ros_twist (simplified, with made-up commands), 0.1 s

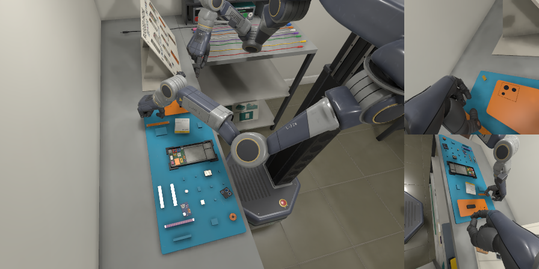R 335 -301 929, -13 -14 -98, 69 70 -19, 0, tips 33 78 94, 29 110 122, 5 40 64, -10 37 59, -22 38 55. L 570 -142 831, -1 0 -100, -80 60 1, 11, tips 18 -28 106, 17 -66 108, 7 -43 74, -10 -40 66, -21 -39 60. Base. Camera 553 447 1518, -18 -55 -82, -97 24 5

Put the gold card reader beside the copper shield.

right_twist: {linear: {x: 0.000, y: 0.000, z: 0.000}, angular: {x: 0.00, y: 0.00, z: 0.00}}
right_gripper: {position: 0.000}
right_thumb: {thumb_x: 0.000, thumb_y: 0.000, thumb_z: 0.000}
right_index: {index_x: 0.000, index_y: 0.000, index_z: 0.000}
right_middle: {middle_x: 0.000, middle_y: 0.000, middle_z: 0.000}
right_ring: {ring_x: 0.000, ring_y: 0.000, ring_z: 0.000}
right_little: {little_x: 0.000, little_y: 0.000, little_z: 0.000}
left_twist: {linear: {x: 0.056, y: -0.178, z: -0.009}, angular: {x: 0.00, y: 0.00, z: 0.00}}
left_gripper: {position: 0.012}
left_thumb: {thumb_x: 0.000, thumb_y: 0.000, thumb_z: 0.000}
left_index: {index_x: 0.000, index_y: 0.000, index_z: 0.000}
left_middle: {middle_x: 0.000, middle_y: 0.000, middle_z: 0.000}
left_ring: {ring_x: 0.000, ring_y: 0.000, ring_z: 0.000}
left_little: {little_x: 0.000, little_y: 0.000, little_z: 0.000}
cmd_vel: {linear: {x: 0.000, y: 0.000}, angular: {z: 0.00}}
